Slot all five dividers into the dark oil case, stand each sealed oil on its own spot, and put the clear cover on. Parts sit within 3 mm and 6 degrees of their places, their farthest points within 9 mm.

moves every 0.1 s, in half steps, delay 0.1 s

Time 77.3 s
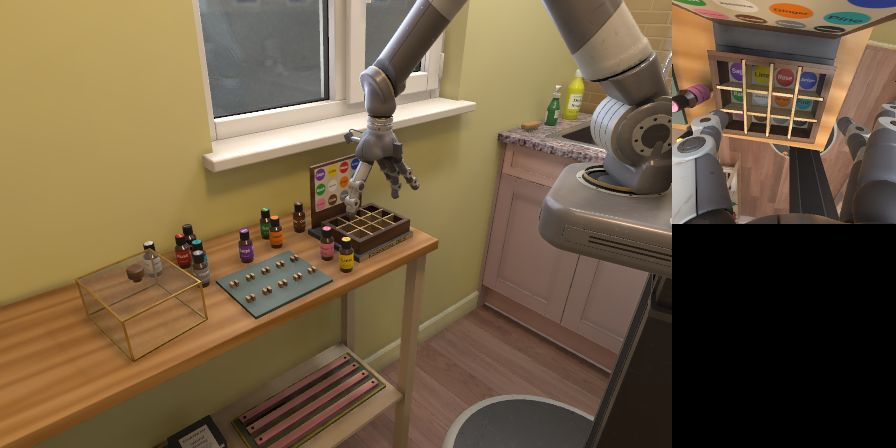C527 R522611500497600497570504571144t500415677i530619662m500582679r470625657e575472453

R510496485506466494500t500507499m500490499
R510496485507464496500t500507500i500506495m500488500
R510498485507464496500t500507499m500488500
R511498484507466496500t500507499m500487500
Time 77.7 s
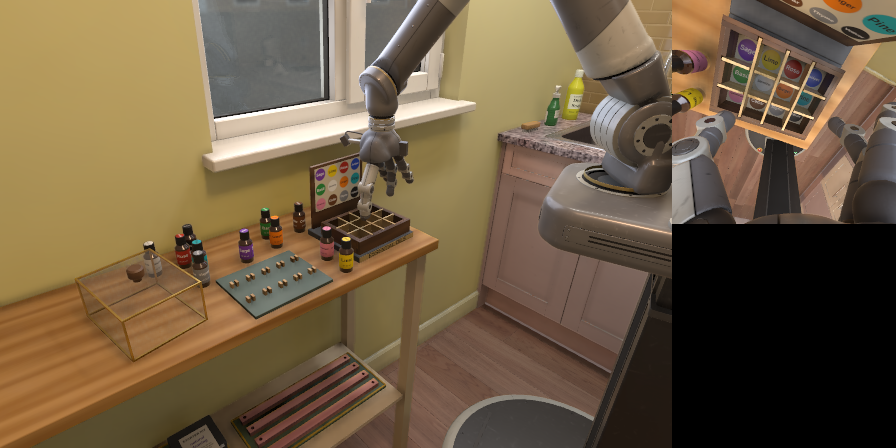C527 R525609496501600503546497589119t500425676i530621660m500567678r470625657e578470451

R510500485508466498500t500507499m500488500
R510500485508466498500t500508500m500488500
R511500484508466498500t500509500m500488500
R512500486509466499500t500510500m500488500
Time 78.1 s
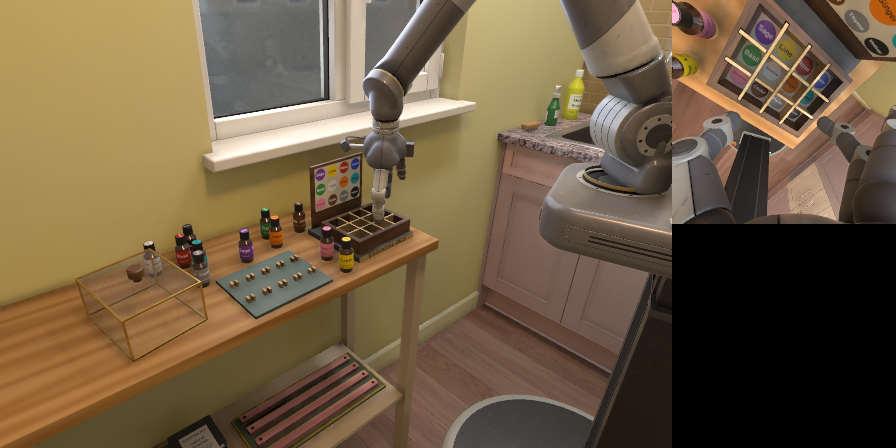C527 R527609493502600509521491597096t500433676i530625657m500552678r470625657e580469448

R512502486509466499500t500510500m500488500
R511502484509466499500t500510500m500488500
R510504485509466499500t500510500m500488500
R511508487507464500500t500509500m500495500
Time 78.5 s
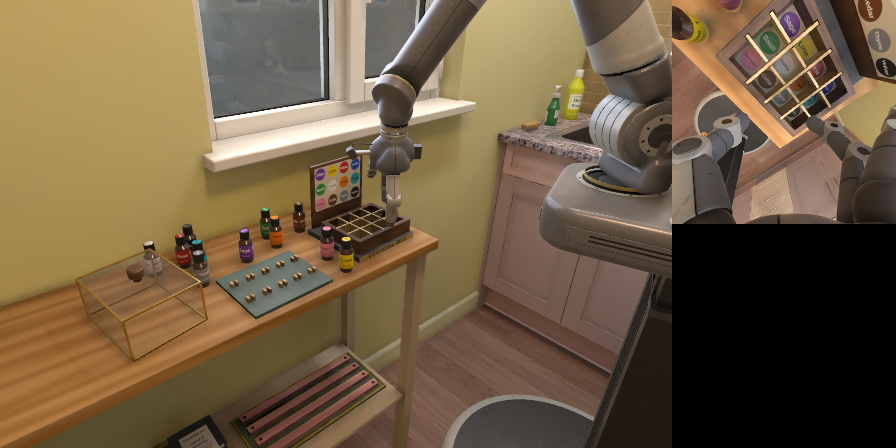C527 R530610490499599516494484598071t500444676i530625657m500538678r470625657e584466445

R512510488507466500500t500512500m500495500
R512510488508466502500t500512500m500497500
R509512488507466503500t500512500m500497500
R508514490507466503500t500512500
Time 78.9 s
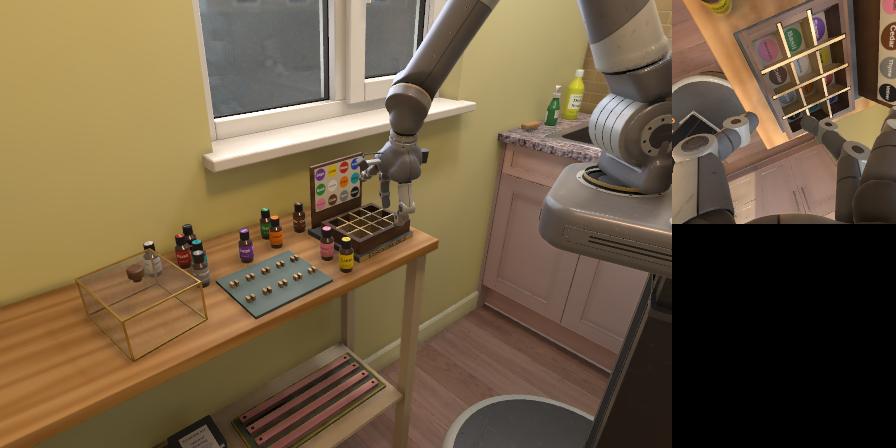C527 R532612488494598520471479593054t500455676i530625657m500532678r470625657e587465443

R506516494508466505500t500502500i500499500m500495499r500499501
R504516495508466505500t500507498i500497503m500486496r500497503
R505516497508468505500t500502500i500500499m500498500r500499500
R503520498505472504500t500509498i500497502m500492498r500498501
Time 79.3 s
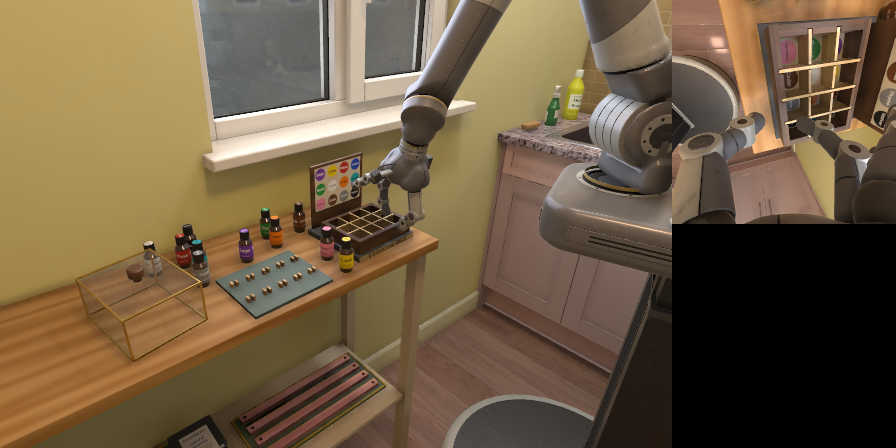C527 R533615486484596523445472579036t500464675i530624658m500523676r470623658e587464443

R502516499504480502500t500502501i500501499m500508502r500502498
R502508499501492502500i500503497
Ri500506494
R500500500500500500500
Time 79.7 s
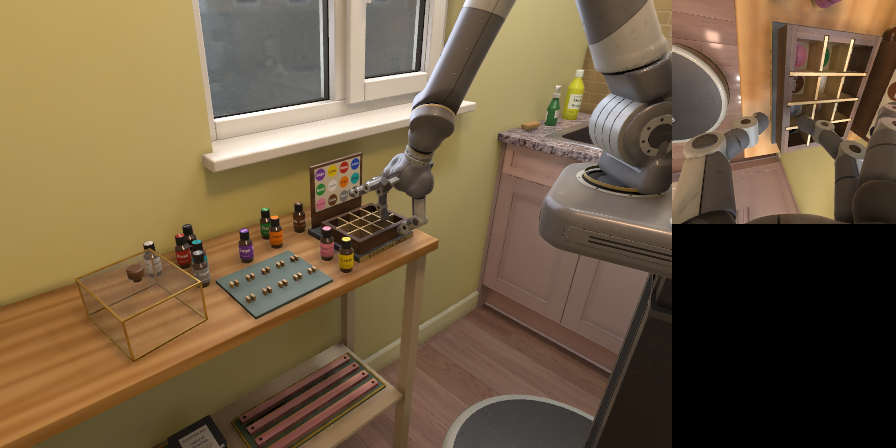C527 R533618485479595523437469571038t500468676i530620661m500529678r470624657e586465444

Ri500503497
Ri500503497
R501508502i500503497
R501522502i500506494
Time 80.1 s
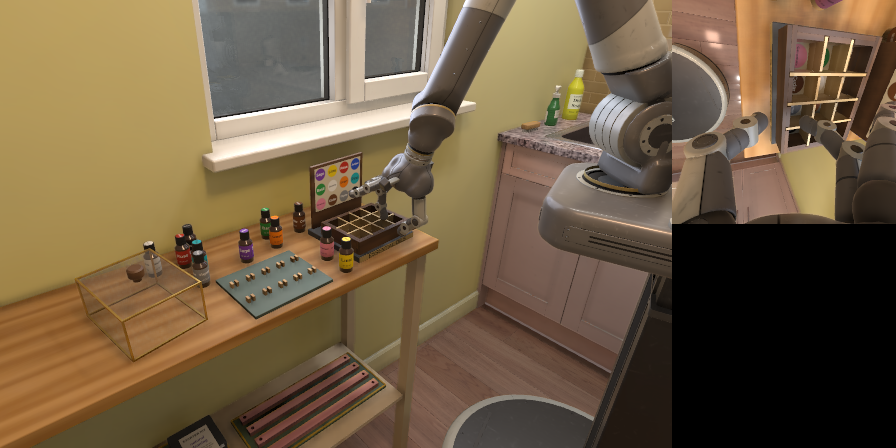C527 R533618485479595523437469571040t500467676i530618663m500530678r470625657e586465444

R498532501
R498534501
R502524499
R506510494
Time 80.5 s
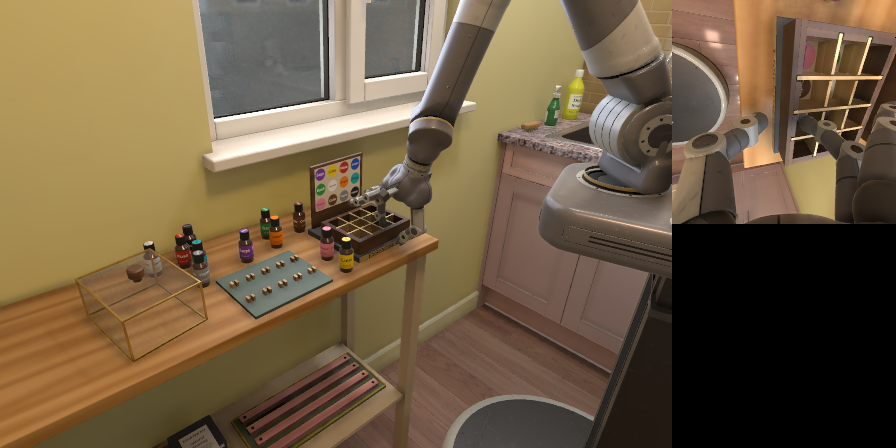C527 R533624486480595523436469571040t500467676i530619662m500530678r470625657e580469444

R508502490
R512500488
R512498486
R514500485
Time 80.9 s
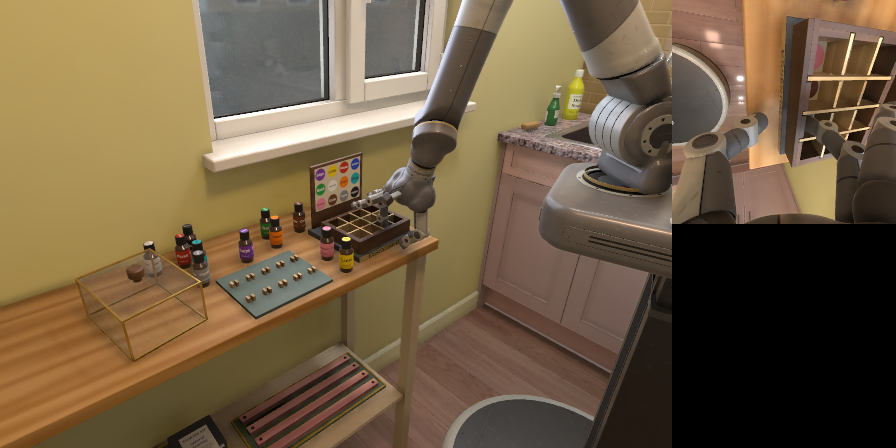C527 R534626484479595523437469571042t500467676i530619662m500532678r470625657e579469443

R518500483m500494499
R519500482m500490498
R518498480m500485497
R520498479m500480496
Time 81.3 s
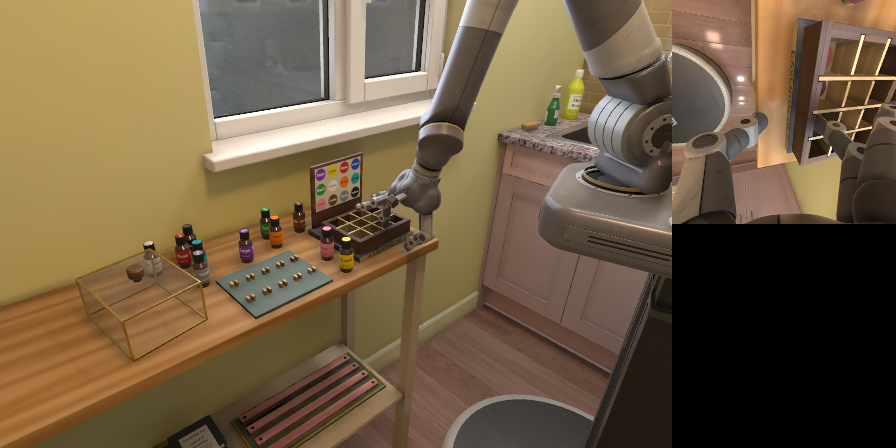C527 R537626481479595523437469571055t500467676i530619662m500545680r470625657e580469440

R523498480m500477496
R521500481m500477495
R517500485m500478495
Rm500478494
